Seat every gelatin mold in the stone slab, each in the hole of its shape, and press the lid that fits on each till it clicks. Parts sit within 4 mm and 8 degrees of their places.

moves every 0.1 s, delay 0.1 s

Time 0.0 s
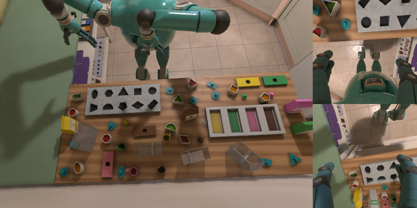C569 R387680408500600501600500491126t500425646i512574647m488574647e348638470 L478687390500600500400500508126t500575645i512426647m488426647e552642394

hold
R500496501e504493504 L500496500e499504496
R500488501499500500500e510479511 L500488501499500500500e496506491
R501478502e516465516 L501479502e495502490
R501473502499500500500e520458517 L501473502499500500500e494497493
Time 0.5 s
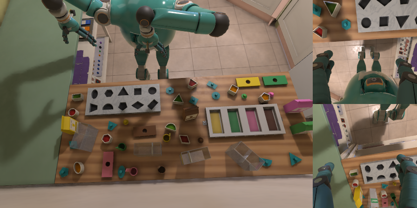C569 R387677409500600500600500491126t500425646i512574647m488574647e350634472 L478683390500600499400500508126t500575645i512426647m488426647e552643392

R500472501499500500500e522457515 L500472501e493494496
R500476500e521459512 L500476500e494493499
R500482499e521460509 L500482499e496493501
R499491497501500500500e519463504 L500492498501500500500e498497502
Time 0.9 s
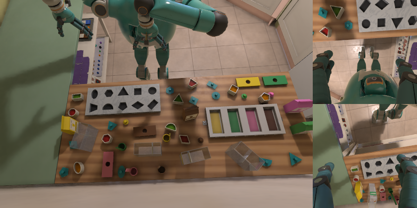C569 R388665409500600499600500491126t500425646i512574647m488574647e359616479 L479671391500600498400500508126t500575645i512426647m488426647e549641390

R500500497502500500500 L500501497502500500500e498506499
R500504497 L500505497e498508497
hold
hold
